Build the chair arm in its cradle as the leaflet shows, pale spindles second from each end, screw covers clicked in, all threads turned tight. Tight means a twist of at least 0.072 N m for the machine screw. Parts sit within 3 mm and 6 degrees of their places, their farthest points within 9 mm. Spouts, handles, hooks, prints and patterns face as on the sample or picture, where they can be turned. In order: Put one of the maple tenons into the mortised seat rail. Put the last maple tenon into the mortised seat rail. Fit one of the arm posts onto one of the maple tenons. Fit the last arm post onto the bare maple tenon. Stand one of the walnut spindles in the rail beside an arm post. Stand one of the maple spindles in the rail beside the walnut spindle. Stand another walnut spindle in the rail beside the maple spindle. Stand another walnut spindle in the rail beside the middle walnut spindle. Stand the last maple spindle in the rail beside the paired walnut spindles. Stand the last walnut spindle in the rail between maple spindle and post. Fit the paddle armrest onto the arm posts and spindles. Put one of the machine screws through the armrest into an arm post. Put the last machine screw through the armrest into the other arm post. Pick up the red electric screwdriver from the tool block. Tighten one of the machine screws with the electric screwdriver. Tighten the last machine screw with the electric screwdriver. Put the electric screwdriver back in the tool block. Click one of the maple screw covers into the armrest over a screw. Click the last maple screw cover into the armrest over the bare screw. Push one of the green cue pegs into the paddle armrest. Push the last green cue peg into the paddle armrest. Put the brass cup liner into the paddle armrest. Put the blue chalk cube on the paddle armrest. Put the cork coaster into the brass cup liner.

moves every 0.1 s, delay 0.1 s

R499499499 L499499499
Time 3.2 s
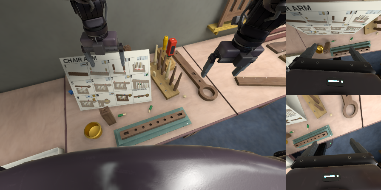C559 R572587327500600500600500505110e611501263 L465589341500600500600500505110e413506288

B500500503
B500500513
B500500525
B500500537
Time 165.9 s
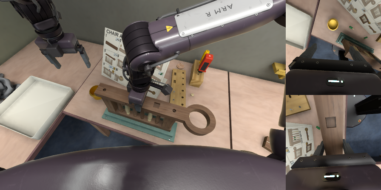C559 R499612309500600500469500405056e568515308 L431590339500600500600500505110e396507274

R503503499
R503498498
R503497498
hold
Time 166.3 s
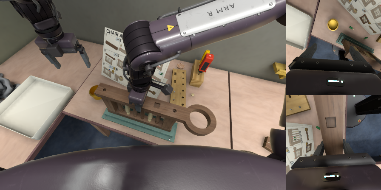C559 R500611308500600500469500405056e569515307 L431590339500600500600500505110e396507273

R503497498
hold
hold
R502498499500500500514
hold
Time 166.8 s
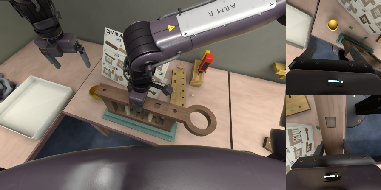C559 R500611308500600500469500405056e569515307 L431589338500600500600500505110e396507273

hold
hold
hold
R501500499
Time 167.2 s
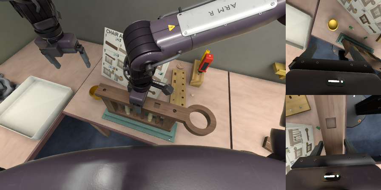C559 R500611308500600500469500405070e569515307 L431589339500600500600500505110e396507273

R501496499 L498500498
R501485499 L491499494
R501476498 L485499491
R501475498e503484490 L484499491
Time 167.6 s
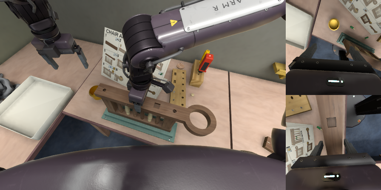C559 R500607308500600500469500405070e570514306 L428589337500600500600500505110e394507272

R501480498e501483490 L487499492
R501489499e500490495
hold
L502500500
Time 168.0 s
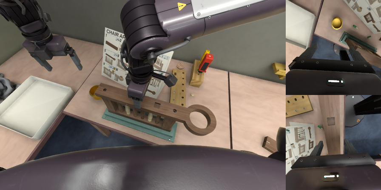C559 R500600308500600500469500405070e571508303 L423590335500600500600500505110e391509269

hold
hold
hold
R500500498 L501498497
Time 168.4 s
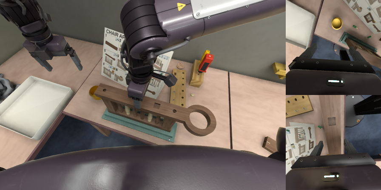C559 R500600308500600500469500405070e571508302 L423590335500600500600500505110e391508269

R500500498 L502498497
hold
hold
R508498503499504500460
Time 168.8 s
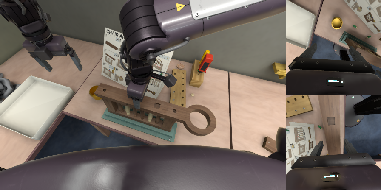C559 R499600308500600500469500405070e570508303 L423590335500600500600500505110e391508269

R515497508499509500460
R522498512499514500460
R526499515498517500500e518499493
R528501516498517499500e516494490
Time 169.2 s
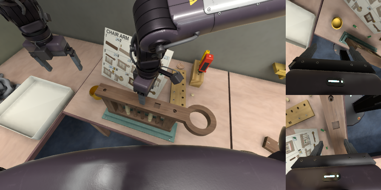C559 R506600312500600498454498411065e576509302 L423590335500600500600500505110e391508269

R528503515498517499468e516500493
R529506514498517499500e518507497
R530509515497517499500e517510499
R530512515497517499500
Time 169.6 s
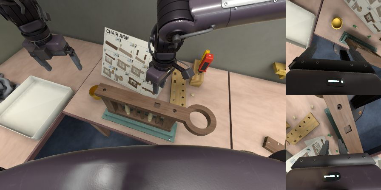C559 R519602320501600494432496427025e584508299 L423589335500600500600500505110e391508268

R529514514497517499500
R528515514497517499500
R527516514497517499500
R526518514498517498500
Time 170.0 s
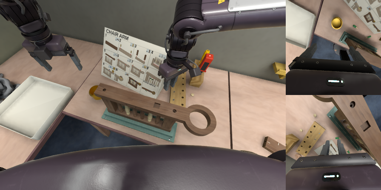C559 R531608327500599489415494447025e591514298 L423589335500600500600500505110e391508268

R525519513498517498500
R523521513497517498500
R522522513497517498500
R520524514498517498500
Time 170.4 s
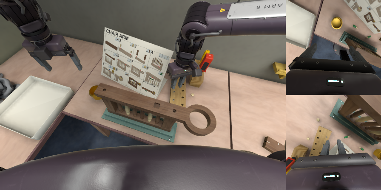C559 R541617333499599484404494472025e595520299 L423589335500600500600500505110e391508268

R518525514498517498500
R516527515497517498500
R513529517497517499500
R510533520497517499500
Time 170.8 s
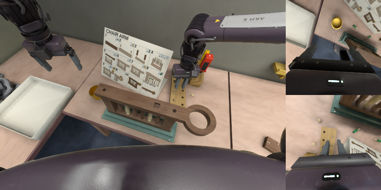C559 R549629340497598480400496498025e595528302 L423589335500600500600500505110e391508268

R508535521496517499500
R505536523496517499500
R503536523496516499500
R501530519497513500500
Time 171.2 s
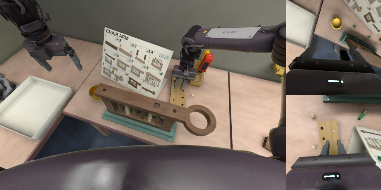C559 R552645350493596475403499525025e588539308 L423589335500600500600500505110e391508268

R500522514498509500500
R500511507
R500502501500501500500
hold
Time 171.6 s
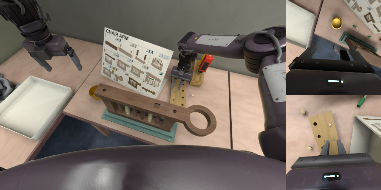C559 R552654356490596472406500535025e580549311 L423589334500600500600500505110e391508268

hold
hold
hold
hold
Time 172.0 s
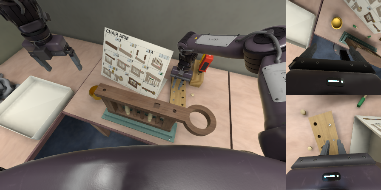C559 R552653356490596472406500535025e579549312 L423589335500600500600500505110e391508268

R500508496
R498516493
R498517492e496517501
R499514494
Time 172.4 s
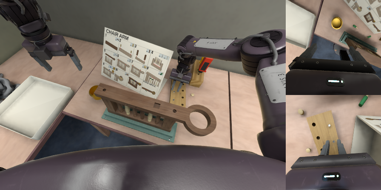C559 R551658355490596472406500535025e579551312 L423589335500600500600500505110e391508268

R500508496
hold
hold
hold
R501500498500500500492
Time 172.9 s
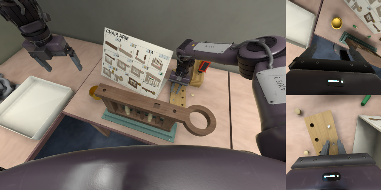C559 R551661354490596472406500535025e579554311 L423589335500600500600500505110e391508268

hold
hold
R500499499
R500499499500500500493
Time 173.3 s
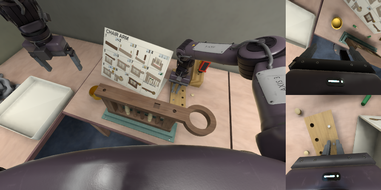C559 R551662354490596472406500535017e579555311 L423589335500600500600500505110e391508268

hold
R501499498500500500496
hold
R500497498
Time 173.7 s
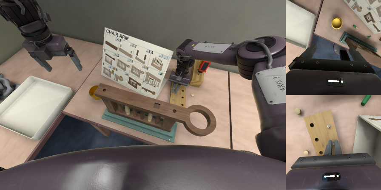C559 R551661354490596472406500535008e579555311 L423589335500600500600500505110e391508268

R500486498
R499473496501501500497
R493464488501503500500
R486459478500506500500
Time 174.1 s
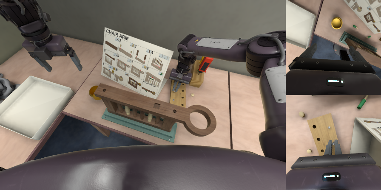C559 R550654352490596473407500536008e582551310 L423589335500600500600500505110e391508268

R480459474500508500500
R476460474501508500500
R472461477500509500500e507478494
R468462480500510499500e498477498
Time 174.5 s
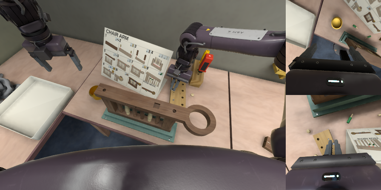C559 R540636342487596476412499547008e593542306 L423589335500600500600500505110e390508268

R464464484500510499500e492479501
R462465487500510500500e489480502
R460467490499510501500e483484505
R458469491499510501500e479485506
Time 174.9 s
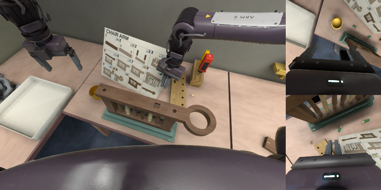C559 R524620336484596479420500560008e592532305 L423589335500600500600500505110e391508268

R457472492500510500500e476483506
R456474491500510500500e474487507
R454476490500510501500
R453478488500510501500
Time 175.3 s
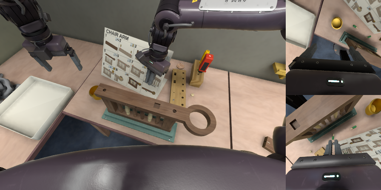C559 R505608332481596481430500572008e583525307 L423589335500600500600500505110e391508268

R453480487499510501500
R453482486499510501500
R453484485500510501500 L501499499
R453486485500511501500e464496503
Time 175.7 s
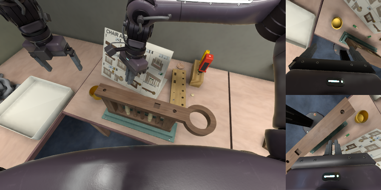C559 R483600327477596484442500582008e571524310 L423590335500600500600500505110e391508268

R452488485500511501500
R454491486500510501500
R467500489500508501500
R482508493500505501500
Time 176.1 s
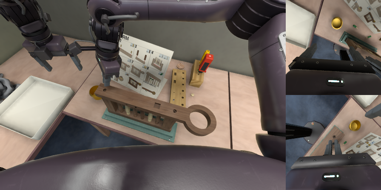C559 R463596321474596487456500590008e555523311 L423590335500600500600500505110e391508268

R493507497500503501500
R500502499500501500500
hold
hold
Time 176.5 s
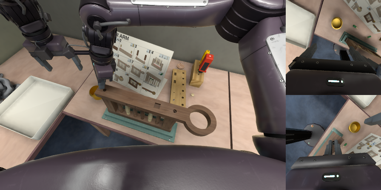C559 R459598320474596488459500591008e551525311 L424589335500600500600500505110e391508268

R501500498
hold
hold
hold
hold
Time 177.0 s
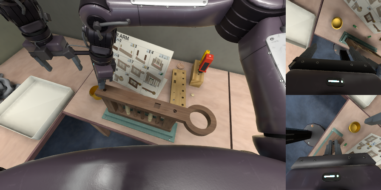C559 R459598320474596488459500591008e551525311 L423590335500600500600500505110e391508268

hold
hold
R502499499
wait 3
R501507499
R501515499
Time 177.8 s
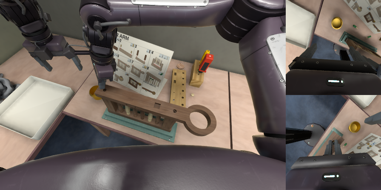C559 R459598320474596488459500591008e551525311 L423589335500600500600500505110e391508268

R501516499
R501511498
R501505498
hold
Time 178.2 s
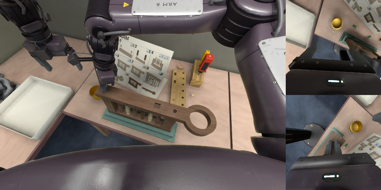C559 R459605320474596488459500591008e551528312 L423590335500600500600500505110e391508268

hold
R501499499500500500509
hold
hold
hold
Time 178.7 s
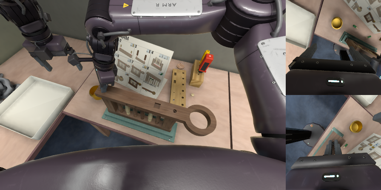C559 R459605320474596488459500591009e550529312 L423589335500600500600500505110e391508268

hold
hold
R501498498
R498493497
R493487495
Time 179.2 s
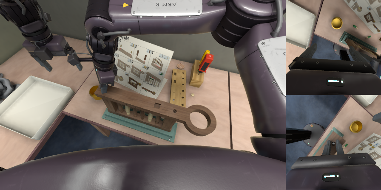C559 R459604320474596488459500591017e550529312 L423589335500600500600500505110e391508268

R483488491501500499500
R475492487501500498500
R476496487501500498500
R483497491501500499500
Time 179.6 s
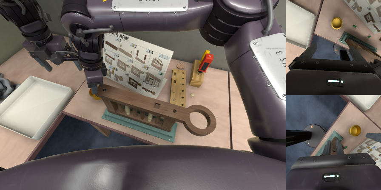C559 R450600316476596489459500591017e542526310 L423589335500600500600500505110e391508268

R493497495
hold
hold
hold
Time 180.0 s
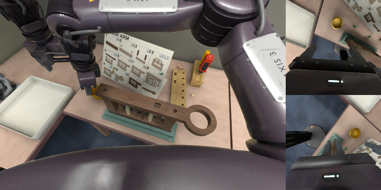C559 R447599315476597489459500591017e538525309 L424589335500600500600500505110e392508269

hold
R500500498
hold
hold
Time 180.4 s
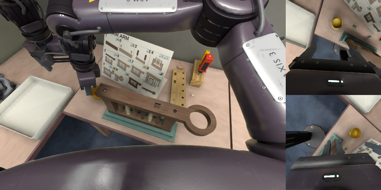C559 R447600314476597489459500591017e538525309 L423590335500600500600500505110e392508268

R515497502501497500508e510495501
R529496505501493500500e523493503
R540496508501490501500e534495505
R548497509501488501500e541496504
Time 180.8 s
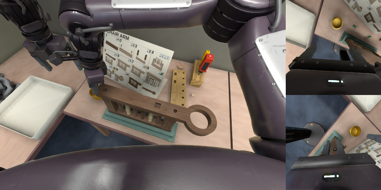C559 R455598316477597489453499588025e543523310 L424589335500600500600500505110e392508269

R552499510501487501500
R551502509500487501500
R550506509499486501500
R549509509500486501500
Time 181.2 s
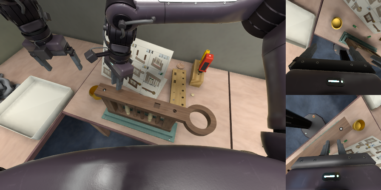C559 R477599321477596485436497577025e562522311 L423589335500600500600500505110e391508268

R549512509499487501500
R549516509499487501500e529500493
R548519509499487501500e524501493
R546520508499487500500
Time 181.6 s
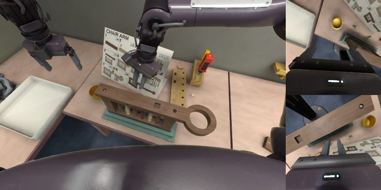C559 R498605326479596479422496562025e578523308 L423589335500600500600500505110e391508268

R546524507499488500500
R544526507499488500500
R543528507500489500500
R542529507500489500500
